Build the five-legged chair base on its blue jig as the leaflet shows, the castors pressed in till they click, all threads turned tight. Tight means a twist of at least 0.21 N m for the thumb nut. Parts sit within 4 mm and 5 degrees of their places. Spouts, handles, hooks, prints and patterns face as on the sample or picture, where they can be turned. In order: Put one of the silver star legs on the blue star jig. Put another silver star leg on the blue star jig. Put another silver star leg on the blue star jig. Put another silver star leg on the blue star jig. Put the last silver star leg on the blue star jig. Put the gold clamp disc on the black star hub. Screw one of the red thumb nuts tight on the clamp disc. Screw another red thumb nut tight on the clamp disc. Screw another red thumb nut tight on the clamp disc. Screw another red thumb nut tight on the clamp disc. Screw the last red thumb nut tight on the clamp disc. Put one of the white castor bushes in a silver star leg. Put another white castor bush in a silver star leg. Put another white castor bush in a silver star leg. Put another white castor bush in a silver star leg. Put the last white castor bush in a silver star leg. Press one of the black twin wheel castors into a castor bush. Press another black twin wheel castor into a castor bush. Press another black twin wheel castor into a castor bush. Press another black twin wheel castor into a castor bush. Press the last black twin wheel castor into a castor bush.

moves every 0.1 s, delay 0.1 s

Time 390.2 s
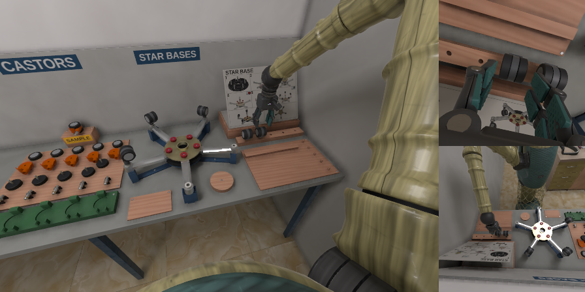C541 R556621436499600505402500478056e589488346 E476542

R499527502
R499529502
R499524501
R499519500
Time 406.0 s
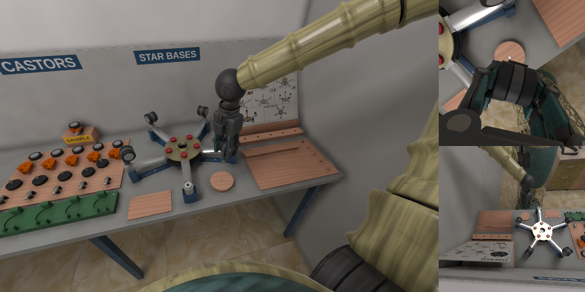C541 R505602364497600500580503440044e606484333 E476542

R478497483500482499500e486502512
R477497483500481499500e485502512
R477498484500481500500e483500510
R477498484500481500500
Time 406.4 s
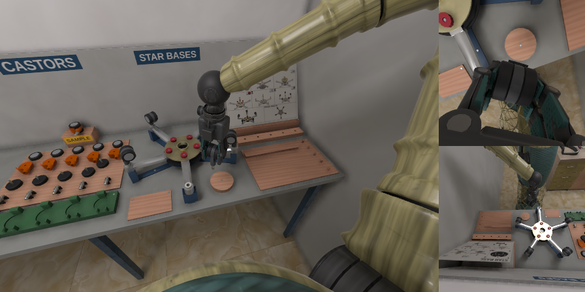C541 R497601357498600500593501462044e600484337 E476542

R477498484500481500500
R477499484500481500500
R477499483500481500500
R477500483500481499500
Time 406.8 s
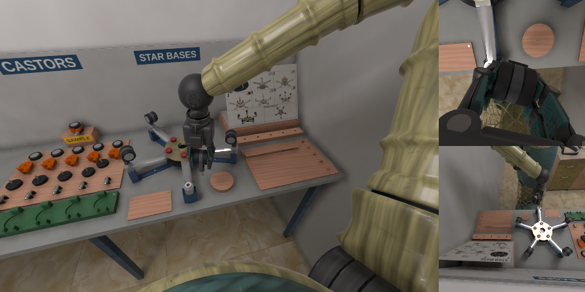C541 R485601349499600499600501495044e588483342 E476542

R478502484500482499500
R481505487500484500500
R486506490500488500500e486505510
R493504495500494500500
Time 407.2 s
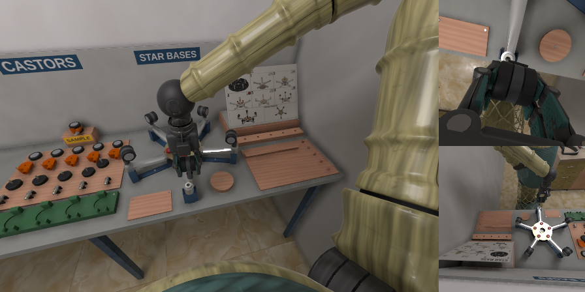C541 R477603343501600500598499521044e579484346 E476542

R498501499
hold
hold
R498505507
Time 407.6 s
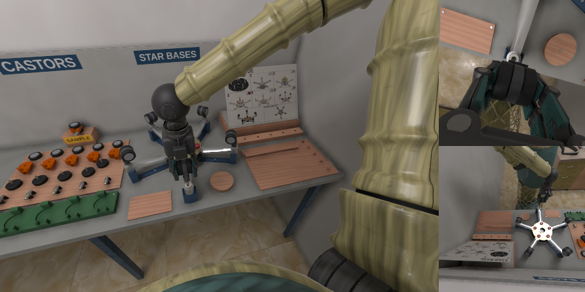C541 R475603342501600500597499524044e578484347 E476542

R496511514
R496516515500500501500
R497517512
R498513506
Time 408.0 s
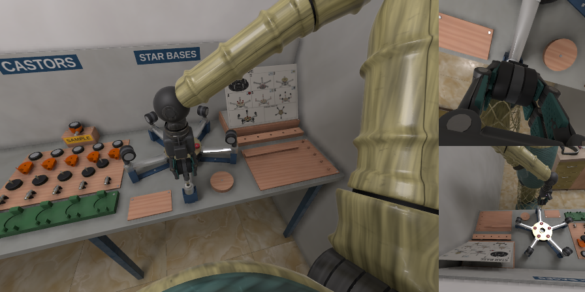C541 R474609348500600499597500524044e576487350 E476542

R499509501
R500508500
R500507500
R500504500
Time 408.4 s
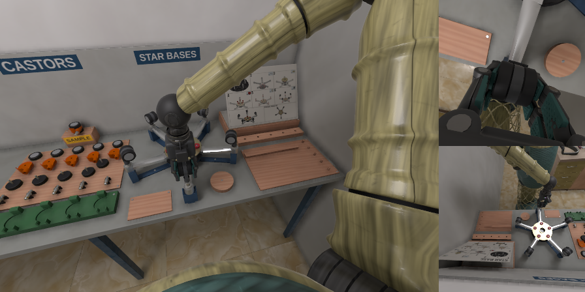C541 R474613349500600500597500524044e573488352 E476542

R500501499
hold
hold
R500507500
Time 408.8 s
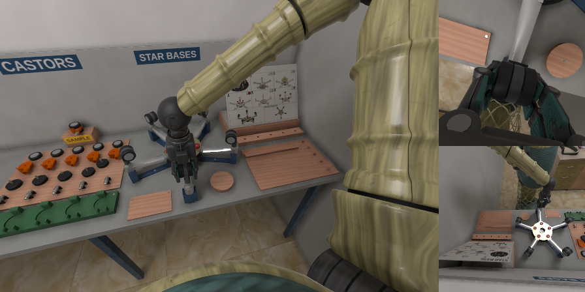C541 R474614349500600500597500524044e573488352 E476542

R500516500
R499519500
R499516500e491506507
R499516500e493507507
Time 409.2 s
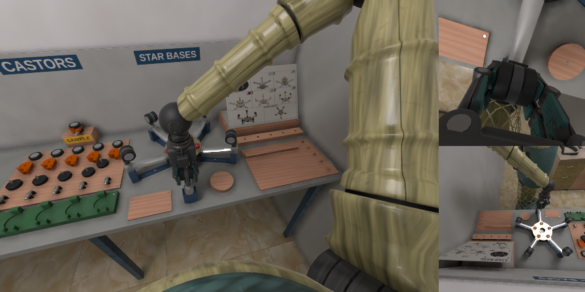C541 R474618349500600500597500524044e570490354 E476542

R500515500e495506505
R500507500e499504503
R500498500e504502500
R500497500e503502500
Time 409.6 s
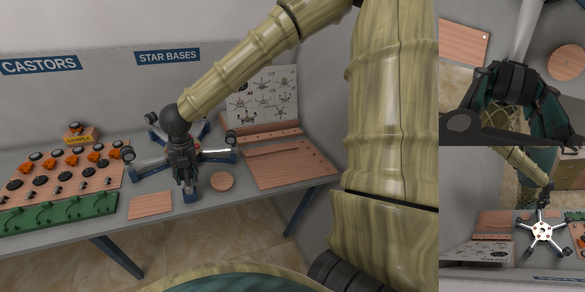C541 R474618349500600501597500524044e570489354 E476542

R499496500e502502501
Re501501502
hold
R499497500499500500512
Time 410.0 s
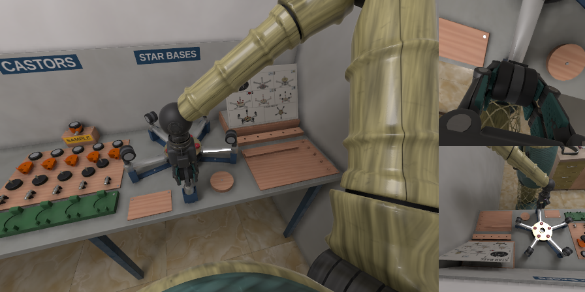C541 R474618349500600501597500524044e571489353 E476542

hold
hold
hold
R500499500
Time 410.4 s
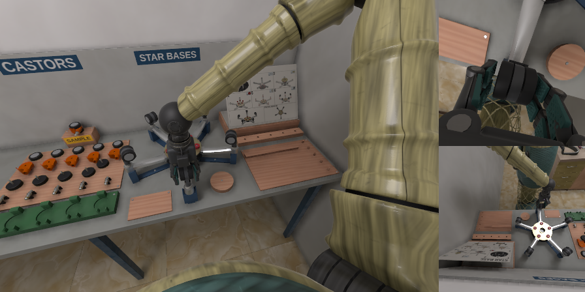C541 R474618349499600500597501524056e571490353 E476542

R500492500
R500484499
R500475499
R500467500
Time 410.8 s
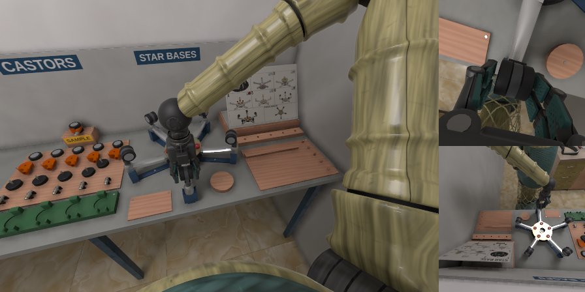C541 R474614349500600500597501524056e573488352 E476542

R500464500e516493488
R500468499e513495490
R499475500e509495492
R499483500e505497495
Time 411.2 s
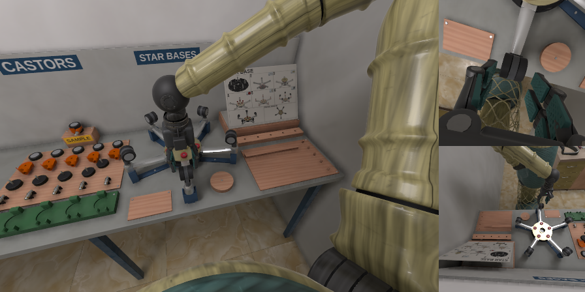C541 R474599349499600500597501524056e580485347 E476542

R499492500e502499497
Re500500499
hold
hold
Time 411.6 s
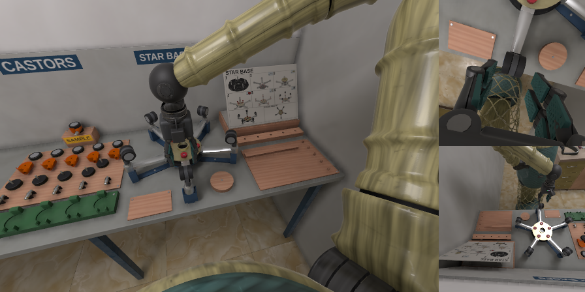C541 R474594349500600500597500524056e582484345 E476542

R500500499
hold
hold
hold
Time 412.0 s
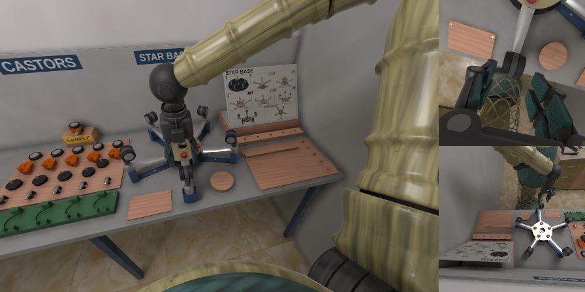C541 R474595349500600500597500524056e582484345 E476542

hold
hold
hold
hold
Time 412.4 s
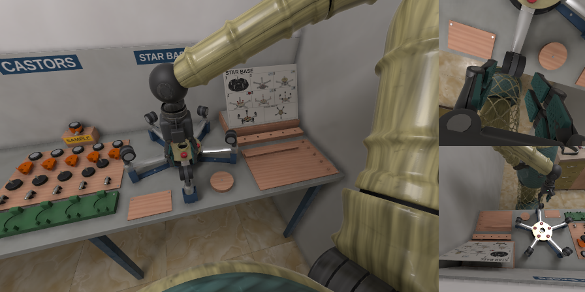C541 R474595349500600500597500524056e582484345 E476542

done
